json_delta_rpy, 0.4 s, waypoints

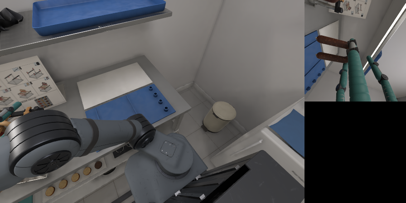R 390 395 308, 91 -31 -29, 41 78 48, 74. Base. Camera 4 132 668, 51 -30 -81, -50 -87 0

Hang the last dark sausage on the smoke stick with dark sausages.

{"arm": {"position": {"x": 0.4, "y": -0.2, "z": 0.0}, "rotation": {"roll": 0.0, "pitch": 0.0, "yaw": -0.1}, "grip": 0.54}, "base": {"forward": 0.5, "left": 108.8, "turn_left": 0.0}}
